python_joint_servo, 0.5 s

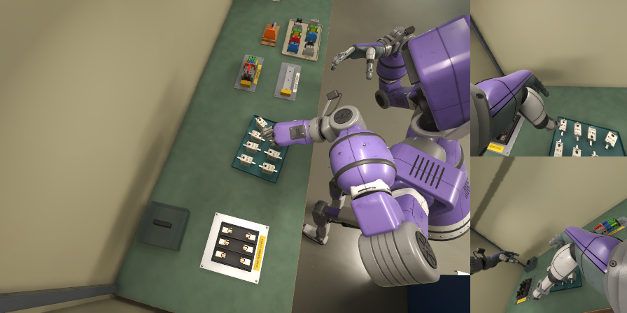R joints 50 32 22 141 -86 80 -107, 374 -117 322, -13 97 -22, 99 14 -1, 96, tips 15 -12 123, 21 106 124, 4 106 125, -13 107 122. L joints 26 122 29 140 77 -74 125, 452 253 304, 39 -21 -90, -65 -75 -10, 38, tips 15 -10 124, 15 -83 125, 6 -44 75, -10 -40 66. Torso joints 362. Base. Camera 335 645 941, 24 -36 -90, -80 -60 3
right.servo_j([0.867, 0.557, 0.381, 2.462, -1.493, 1.402, -1.859])
right.gripper.move(0.096)
right.move_thumb(0.015, -0.012, 0.123)
right.move_index(0.021, 0.106, 0.124)
right.move_middle(0.004, 0.106, 0.125)
right.move_ring(-0.013, 0.107, 0.122)
left.servo_j([0.453, 2.133, 0.511, 2.438, 1.347, -1.289, 2.184])
left.gripper.move(0.038)
left.move_thumb(0.015, -0.010, 0.124)
left.move_index(0.015, -0.083, 0.125)
left.move_middle(0.006, -0.044, 0.075)
left.move_ring(-0.010, -0.040, 0.066)
torso.move(0.362)
base.move(0.000, 0.000, 0.000)

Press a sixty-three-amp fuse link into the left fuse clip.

left.servo_j([0.199, 2.372, 0.634, 2.412, 1.370, -1.292, 2.073])
left.move_index(0.016, -0.083, 0.125)
left.move_middle(0.006, -0.043, 0.074)
